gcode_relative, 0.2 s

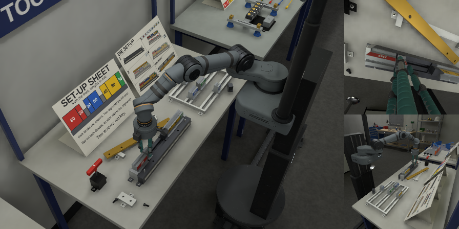R 421 489 940, -1 -1 -100, 86 -50 0, 35. Base. Camera -220 1310 2295, 36 -58 -73, -85 -53 0

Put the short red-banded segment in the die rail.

G91 G1 X-0.1 Y2.8 Z-5.5 A0.2 B0.1 C0.1 S24.8
